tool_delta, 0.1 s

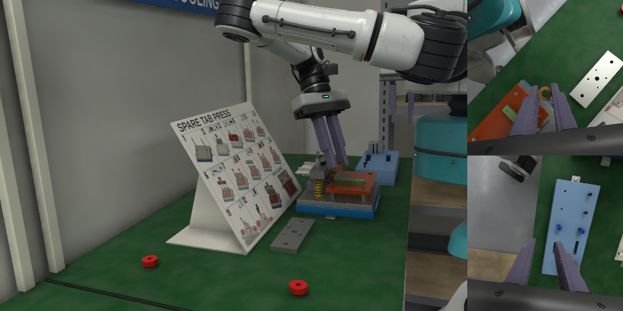R 506 194 1252, 0 100 0, -91 0 41, 34. L 223 232 908, 18 92 -36, -90 1 -44, 21. Base. Camera 370, -1 22 98, 100 6 0

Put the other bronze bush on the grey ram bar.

R500500500 L474496451500500500479 B500500500
